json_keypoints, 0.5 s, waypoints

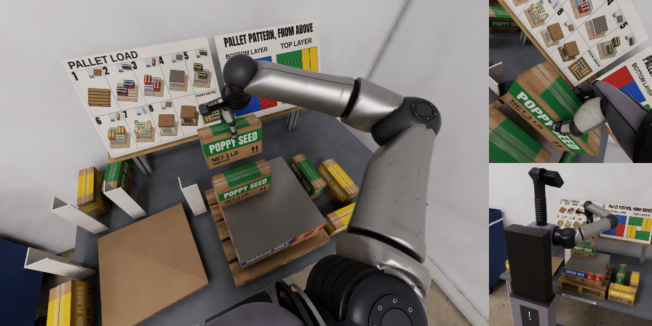R 515 -153 399, -19 0 -98, 98 0 -19, 51, tips 12 9 104, 18 72 105, 3 72 105, -11 72 103. Base. Head -23 53. Camera 120 -31 787, 56 -23 -80, -39 -92 0
{"arm": {"points": [537.7, -152.7, 517.1, 479.9, -152.9, 406.2, 549.1, -152.9, 392.5], "thumb": [12.3, 8.6, 104.5], "index": [17.6, 71.6, 105.5], "middle": [3.0, 71.9, 105.2], "ring": [-10.8, 72.2, 102.6]}, "base": [0.0, 0.0, 0.000], "head": [-0.401, 0.921]}

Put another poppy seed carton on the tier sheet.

{"arm": {"points": [534.5, -152.1, 420.6, 483.0, -152.5, 308.8, 537.1, -152.6, 297.5], "thumb": [14.3, 40.0, 97.5], "index": [17.1, 54.2, 103.5], "middle": [4.1, 61.0, 103.2], "ring": [-10.6, 67.9, 102.4]}, "base": [0.2, 0.0, 0.000]}
